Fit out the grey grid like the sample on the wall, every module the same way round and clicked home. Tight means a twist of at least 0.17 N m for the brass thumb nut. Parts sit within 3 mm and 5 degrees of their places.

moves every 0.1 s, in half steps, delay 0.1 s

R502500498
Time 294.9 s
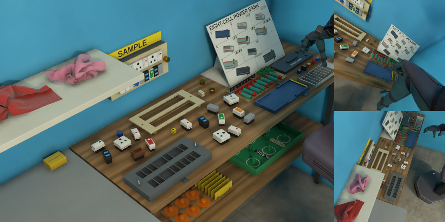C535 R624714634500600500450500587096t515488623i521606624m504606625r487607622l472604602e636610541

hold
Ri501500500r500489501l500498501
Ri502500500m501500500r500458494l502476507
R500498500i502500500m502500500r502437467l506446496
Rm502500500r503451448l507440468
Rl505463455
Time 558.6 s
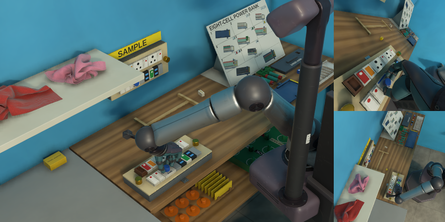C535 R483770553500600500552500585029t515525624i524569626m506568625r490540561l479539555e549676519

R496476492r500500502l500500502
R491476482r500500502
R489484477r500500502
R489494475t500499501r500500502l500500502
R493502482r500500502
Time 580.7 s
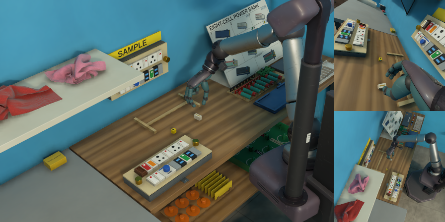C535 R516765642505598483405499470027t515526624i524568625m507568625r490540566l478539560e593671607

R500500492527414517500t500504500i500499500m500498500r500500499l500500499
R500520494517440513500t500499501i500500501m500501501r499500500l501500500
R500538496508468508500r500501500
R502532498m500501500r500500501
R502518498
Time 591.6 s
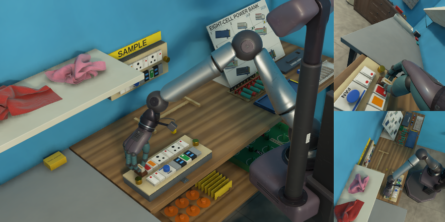C535 R460769553500600500427500432012t515533625i524560625m507560626r490540566l479540559e554672584

Rt501512496i499497498m500495497r500501498l500500499
Rt502519494i499493497m500492496r500500497l500500497
Rt502519493i499492497m499491496r500500497
R504496498r500500497l501500498
Rr500500497l501501498
R502494498r500500497l501501498
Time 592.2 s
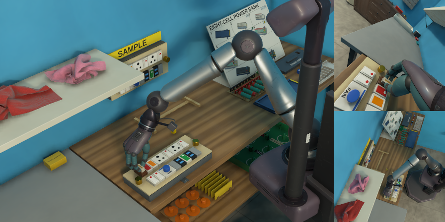C535 R460769553500600500427500432009t515535624i524559625m506559625r490540563l479540557e554672584

Rr500500497l500500498
Rr500500497l500500498
hold
Rr500501498l500501498
hold
hold
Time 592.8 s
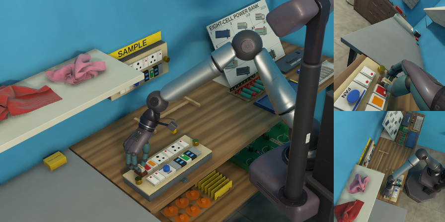C535 R460769553500600500427500432009t515535624i524559625m506559625r490541557l479541552e554672583

Rr499501499l500501499
R502496498t502514496i499494498m500493497
R502498498t500505499i500498499m500498499r500501500
Rt500499500i500501500m500501500r501499501l500499501
R504498500t500497500i500504500m500504500
Rt500497499i500505500m500505500
Ri500503500
Rt500498500r500500502l501500501
Rr500499503l501498503
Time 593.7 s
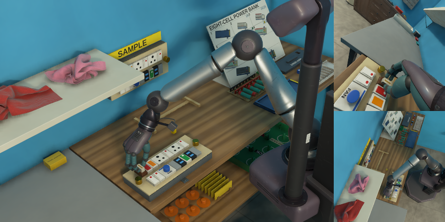C535 R461768553500600500427500432018t515531624i524564625m506564625r491540558l478541552e554672583

Ri500501500r499500504l501497503
R502496500t501499500r499500504l500499505
R502492500
R504472500498500502500r500500502
R512450499496500506500t500494500i500506500m500506500r500500502l500500502
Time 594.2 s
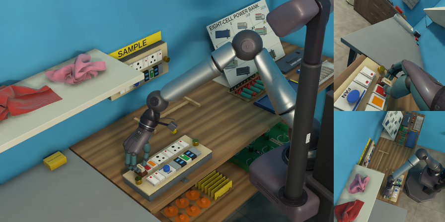C535 R461768553500600500427500432021t515529624i524565625m506564625r490540563l479539557e554672583

R534426498496500506500t500482500i500518500m500518500r500500502
R560414499t500471500i500529500m500529500r500500502
R582408498500500498500t500466499i500532500m500534500
R592412499504500496500t500476498i500522499
R588422499504500494500i500511498
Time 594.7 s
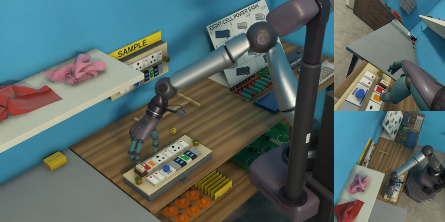C535 R467755553497600498427496432068t515506625i524589626m507588626r490540566l478539559e567663581

R576432498
R560446499
R544458498
R526474499
hold
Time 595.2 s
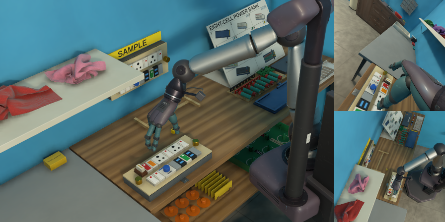C535 R484740553499600500427499432096t515488623i524604625m507606625r490540566l478539559e584655571

hold
R502498500
hold
hold
hold
